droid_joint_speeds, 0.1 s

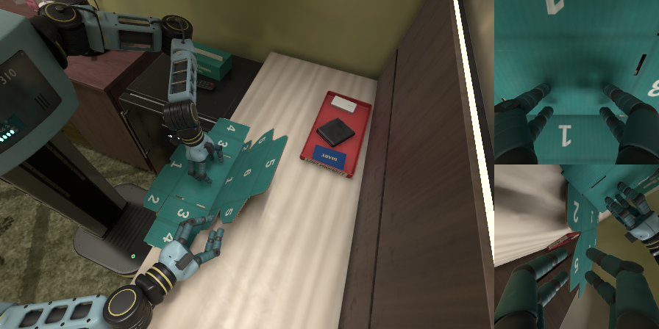R joints 45 32 -48 77 117 -50 -131, 584 -26 963, 23 93 -28, -80 34 49, 24, tips 19 -20 131, 19 20 131, -19 20 131, -19 -20 131. L joints 70 49 -83 113 -119 81 154, 481 166 883, 26 0 -97, 0 100 0, 67, tips 19 42 131, 19 -42 131, -19 -42 131, -19 41 131. Torso joints 694. Base. Camera 711 -170 1534, -17 51 -84, 93 37 4

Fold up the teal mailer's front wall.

[-0.29, 0.34, -0.14, 0.79, -0.16, 0.46, 0.75, 0.79, 0.000, 0.000, 0.000, 0.000, 0.000, 0.000, 0.000, 0.000, 0.000, 0.000, 0.000, 0.000, 0.19, 0.07, 0.16, 0.15, 0.23, 0.24, -0.02, 0.42, 0.000, 0.000, 0.000, 0.000, 0.000, 0.000, 0.000, 0.000, 0.000, 0.000, 0.000, 0.000, 0.000, 0.000, 0.000, 0.00]
